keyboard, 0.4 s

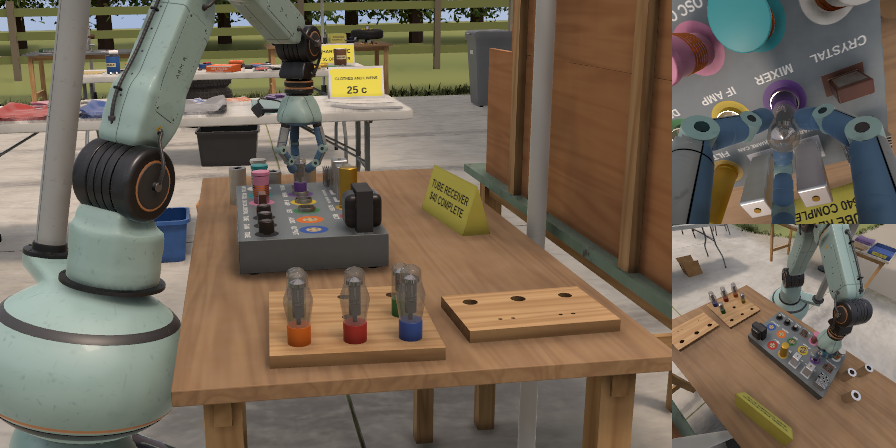R -82 334 1723, -2 100 -1, 70 2 72, 21, tips 0 -19 144, 16 9 144, -16 8 144. Base. Camera 459, 0 26 97, 100 2 0

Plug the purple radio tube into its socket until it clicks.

> r8 s1 z9 thumb 0 -7 1 index 5 2 1 middle -5 2 1
